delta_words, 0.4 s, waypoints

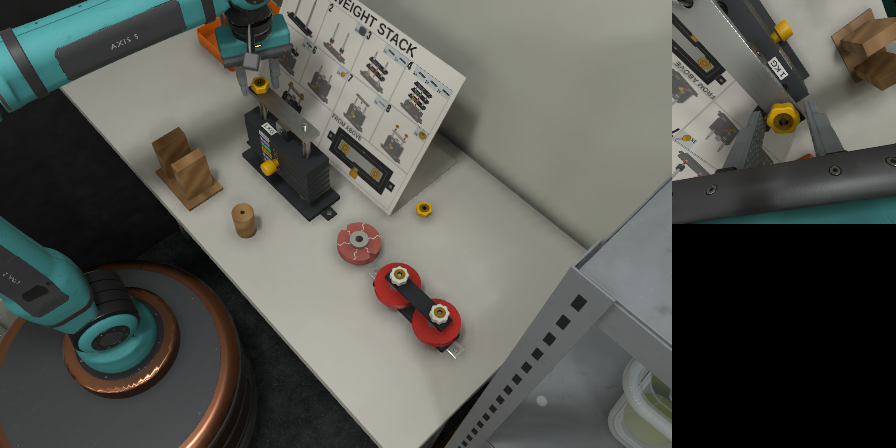R -134 785 760, -1 100 1, -95 0 -31, 43. Camera 1001, 0 85 52, 100 0 0

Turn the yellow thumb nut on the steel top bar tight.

R away 1 ccw 23
